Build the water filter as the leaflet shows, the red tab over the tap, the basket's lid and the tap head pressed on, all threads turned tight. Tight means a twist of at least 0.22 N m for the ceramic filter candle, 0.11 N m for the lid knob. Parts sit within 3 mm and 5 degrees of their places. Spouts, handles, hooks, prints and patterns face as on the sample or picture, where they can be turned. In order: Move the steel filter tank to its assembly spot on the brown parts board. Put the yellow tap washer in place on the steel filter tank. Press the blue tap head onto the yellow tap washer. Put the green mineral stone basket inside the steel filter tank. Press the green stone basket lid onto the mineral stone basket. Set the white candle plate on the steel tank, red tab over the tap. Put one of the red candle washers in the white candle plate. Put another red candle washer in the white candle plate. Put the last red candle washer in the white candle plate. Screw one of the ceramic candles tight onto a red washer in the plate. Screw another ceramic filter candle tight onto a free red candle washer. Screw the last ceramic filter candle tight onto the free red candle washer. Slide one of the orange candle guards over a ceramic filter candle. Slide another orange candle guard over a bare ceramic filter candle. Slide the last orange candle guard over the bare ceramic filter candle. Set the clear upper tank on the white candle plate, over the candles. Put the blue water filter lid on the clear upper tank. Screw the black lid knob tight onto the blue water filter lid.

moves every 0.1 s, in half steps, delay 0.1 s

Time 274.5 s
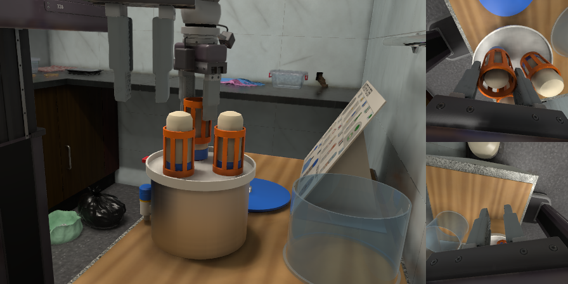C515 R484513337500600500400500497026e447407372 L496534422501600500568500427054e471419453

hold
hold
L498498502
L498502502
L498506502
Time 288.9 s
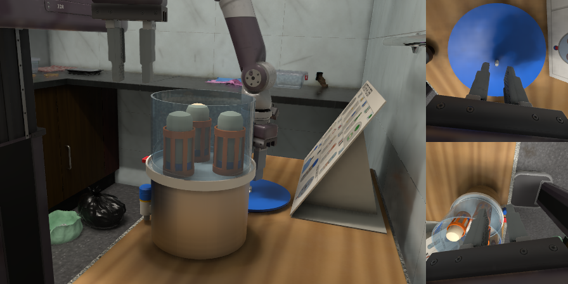C515 R471515383501600501400501506032e443395396 L528576454500600500569500428027e496458470

R481510395498500502503
R481512395
R481512397
R484510405
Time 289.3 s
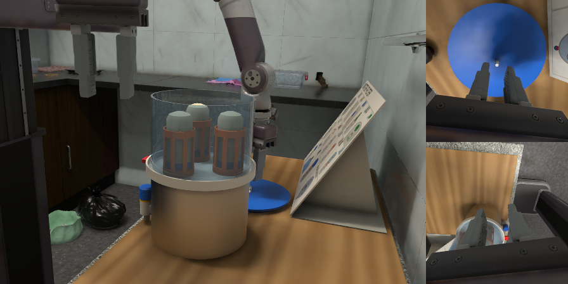C515 R468517364501600501400501506038e441399382 L528576454500600500569500428027e496458470

R485510419
R489514447
R492516474496500500503
R497510492
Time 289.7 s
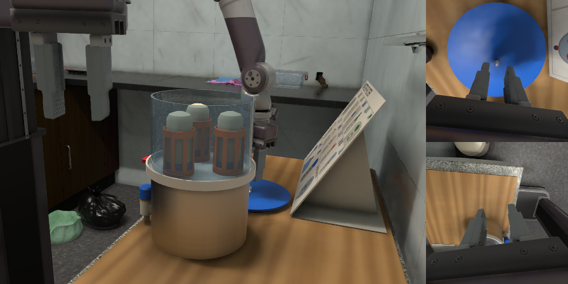C515 R466520345501600501400501506038e439404372 L528576454500600500569500428027e496458470

R498502500
hold
hold
hold
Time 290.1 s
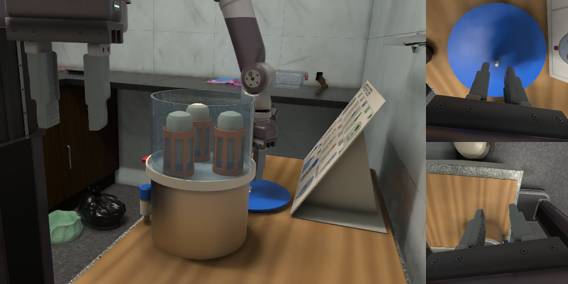C515 R465521343500600500400500505041e440405371 L528576454500600500569500428027e496458470

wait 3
L500498504
hold
hold
L498498502
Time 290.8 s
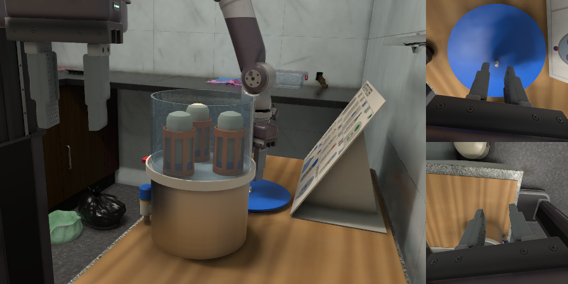C515 R465521343500600500400500505041e440405371 L528576454500600500569500428027e496458470

hold
L498500502
L498508502
L498516502
L498528504
L498536504500500498500
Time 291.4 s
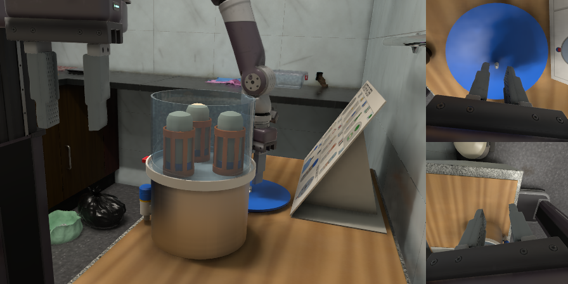C515 R465521343500600500400501506041e440405371 L528578454500600500569500428027e496460470

L498532502
L498522502
L498510502
hold
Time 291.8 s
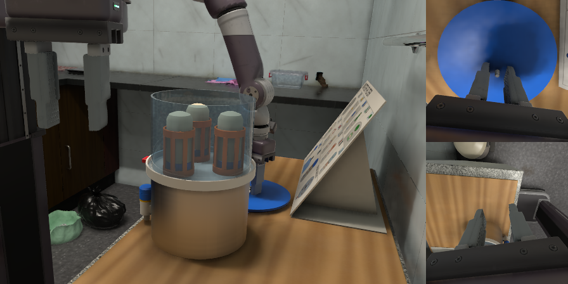C515 R465521343500600500400500506041e440405371 L528585454501600500569499428027e496467471

hold
L498498502500500500473
hold
hold
hold
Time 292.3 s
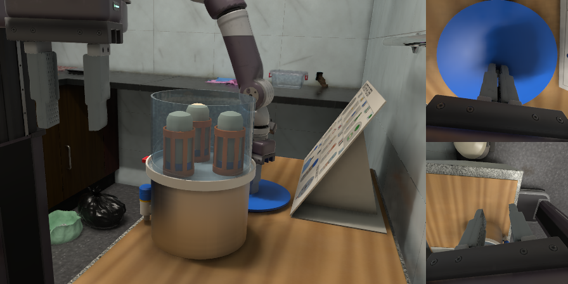C515 R465521343500600500400500506041e440405371 L528585454501600500569499428007e496468471

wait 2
L498490502
L498478502
L500460502
L500442502
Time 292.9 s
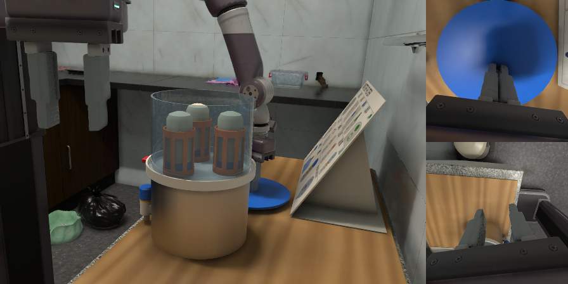C515 R465521343500600500400500506041e440405371 L528583454501600500569499428007e496465471

L500422500
L498406500
R498498502 L498394502
L498390502
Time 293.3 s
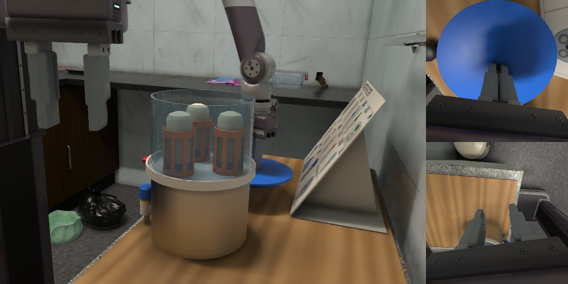C515 R465521343500600500400500506041e440405371 L528568454502600500569499428007e496450470

L498388502
L498386502
L500386502
L498386500
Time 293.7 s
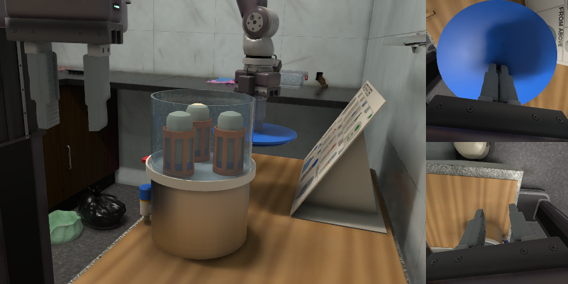C515 R465521343500600500400500506041e440405371 L528544454502600500569499428007e493429472

L496388498
L491390493
L479396479
L464406464
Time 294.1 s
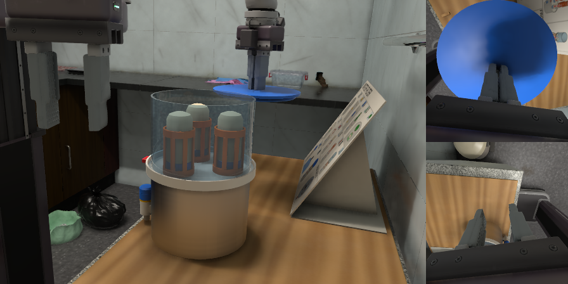C515 R465521343500600500400500506041e440405371 L527521453502600500569499428007e486411475

L444436447
L429466432
L423494425
L423514425
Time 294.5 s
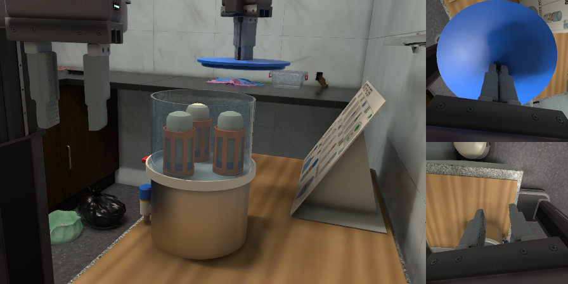C515 R465521343500600500400500506041e440406371 L516507443502600500569499428007e475401472

L427524429
L432526434
L442522446
L453516459
